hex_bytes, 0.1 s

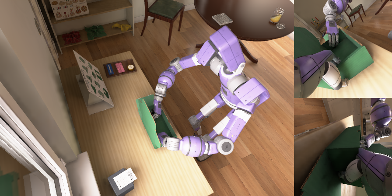R 59 1355 840, -64 72 -26, 37 0 -93, 0, tips 19 44 121, 23 55 125, 4 55 124, -12 55 121. L 139 1352 637, -10 99 -4, 38 0 -93, 25, tips 16 -29 123, 21 -69 125, 4 -70 124, -12 -68 122. Base. Camera 1377, 2 80 60, 100 -3 0

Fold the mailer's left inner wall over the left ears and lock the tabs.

800800800800800800FFF800800800800800800800800800800800800803813803800800800EA08027F27FB7FC8107FC80081E7F78008177FB800800800
